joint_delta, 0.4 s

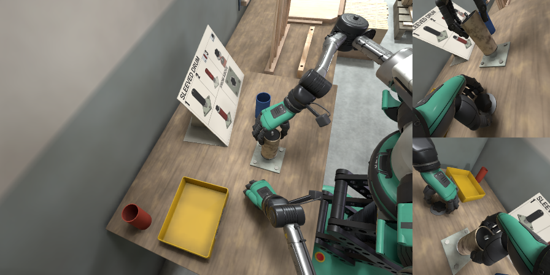R joints 108 45 -81 129 -108 74 -127, 433 -15 133, -1 0 -100, 82 57 0, 51, tips 15 13 125, 21 79 126, 4 78 126, -12 75 122, -28 77 109. L joints 97 81 -92 141 71 -50 19, 403 156 25, 1 0 -100, -71 70 0, 58, tips 15 -10 124, 21 -83 126, 4 -82 125, -13 -79 122, -28 -84 110. Torso joints 168. Base. Camera 382 411 775, 33 -46 -82, -90 -40 -14

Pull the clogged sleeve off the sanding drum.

R500500500500500500500482t502534492i499479496m500487497r500496500l500497500 L499501500501499500501505t500502500i500497500m500497500r500493500l500496500 B500500500
